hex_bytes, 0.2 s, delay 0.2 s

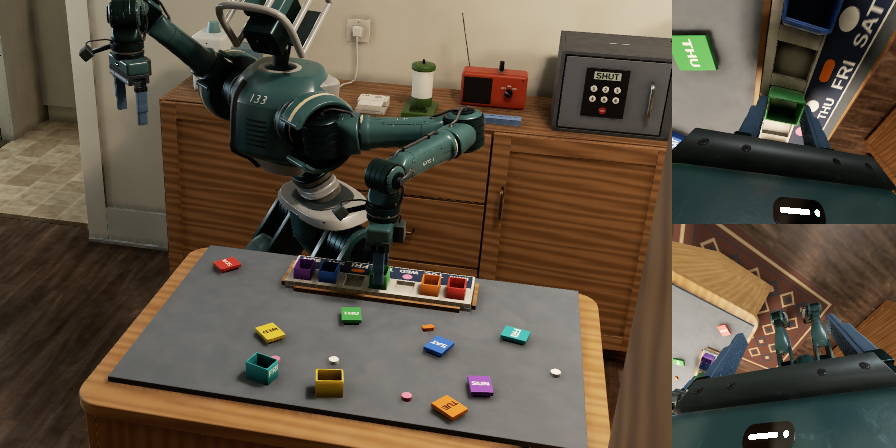R -425 609 1842, 0 100 0, -54 0 84, 110. L 112 849 1581, 1 100 0, 21 0 98, 45. Base. Camera 905, 1 43 90, 100 -3 0

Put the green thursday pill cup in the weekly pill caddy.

80080080080080080000080780280F8008008009FF800800800
